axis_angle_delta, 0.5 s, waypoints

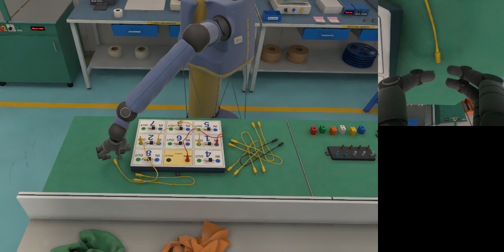R 200 -1085 48, -42 3 -91, -37 -92 14, 22, tips 0 -24 159, 15 21 160, -15 21 160. Base. Camera 1166 -1551 1194, -50 53 -68, 71 70 2

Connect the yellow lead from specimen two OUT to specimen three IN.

position: 0.0 -0.2 -3.7; rotation: -0.24 0.08 -0.97 0.9; gripper: 2.2; thumb: 0.0 0.0 -0.1; index: 0.0 0.0 0.0; middle: 0.0 -0.1 0.0
base: 0.0 0.0 0.0
